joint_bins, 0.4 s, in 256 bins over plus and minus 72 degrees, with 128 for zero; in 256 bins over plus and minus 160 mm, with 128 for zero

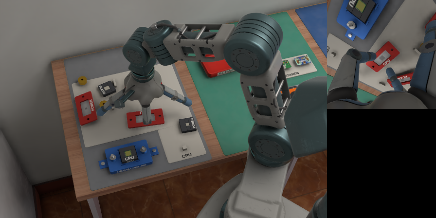R joints 74 -82 14 109 0 56 56, 463 -106 900, 1 1 -100, 68 -73 0, 43, tips 0 -31 157, 124 0 138, 0 31 157, -124 0 138. Torso joints 530. Camera -20 461 1941, 35 -47 -81, -82 -58 -1

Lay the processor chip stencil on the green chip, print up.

127 129 130 128 128 128 127 68 128 128 128 128 128 128 128 128 128 128 128 128 128
